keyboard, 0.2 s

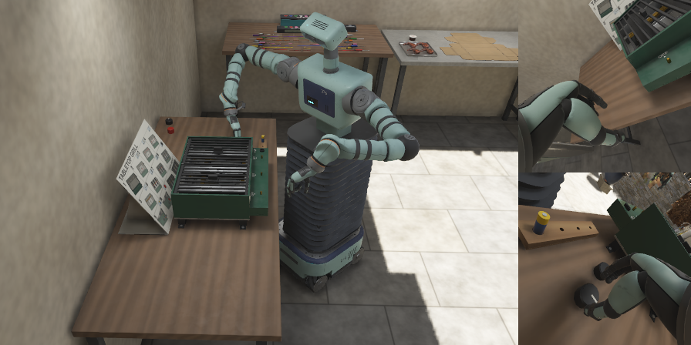R -102 1129 1812, -1 100 0, 28 0 -96, 49, tips 13 9 105, 17 70 106, 4 70 105. L 145 965 1191, 0 100 0, 94 0 34, 31, tips 13 -9 105, 12 -69 106, 5 -36 62. Base. Camera 1176, 1 59 81, 100 -1 0

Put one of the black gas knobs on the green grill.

R> d1 f13 w2 l1
